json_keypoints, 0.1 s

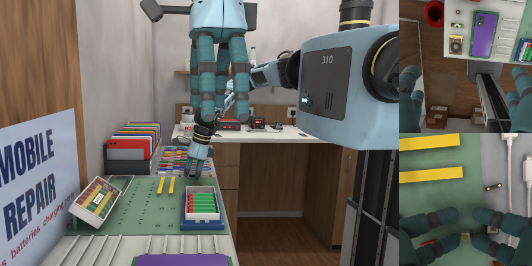R 382 -304 4, 24 -4 -97, -17 -99 0, 13, tips 18 -14 110, 19 15 109, -19 14 109, -19 -14 109. L 402 250 315, 0 0 -100, 0 -100 0, 112, tips 19 66 131, 19 -66 131, -19 -66 131, -19 66 131. Base. Camera 467 617 351, -12 -97 -20, -99 12 1
{"right": {"points": [353.2, -299.1, 120.8, 384.5, -288.1, 4.3, 378.9, -320.4, 4.4], "thumb": [18.3, -14.4, 109.6], "index": [18.6, 14.5, 109.3], "middle": [-18.6, 14.5, 109.5], "ring": [-18.6, -14.4, 109.4]}, "left": {"points": [402.2, 249.4, 434.5, 402.0, 183.7, 314.5, 402.1, 315.4, 314.6], "thumb": [18.6, 66.1, 131.0], "index": [18.6, -66.1, 131.0], "middle": [-18.6, -66.1, 131.0], "ring": [-18.6, 66.1, 131.0]}, "base": [0.0, 0.0, 0.000]}

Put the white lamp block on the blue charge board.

{"right": {"points": [353.4, -299.3, 120.7, 383.8, -293.1, 4.2, 379.9, -315.8, 4.2], "thumb": [18.3, -9.6, 109.5], "index": [18.6, 9.6, 109.2], "middle": [-18.6, 9.5, 109.4], "ring": [-18.6, -9.5, 109.3]}, "left": {"points": [402.3, 249.5, 434.4, 402.2, 183.7, 314.4, 402.2, 315.4, 314.5]}}
